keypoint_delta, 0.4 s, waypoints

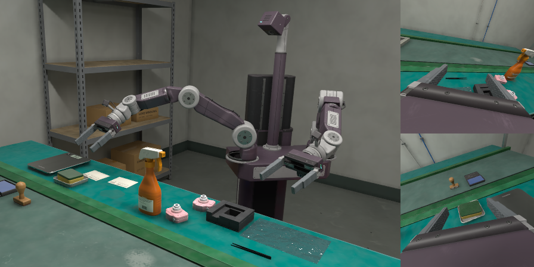R -441 436 1393, -59 53 -60, -71 0 70, 108. L 250 407 1008, -75 31 -59, -62 0 78, 110. Camera 1326, 1 26 97, 100 -4 0

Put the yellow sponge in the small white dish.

done
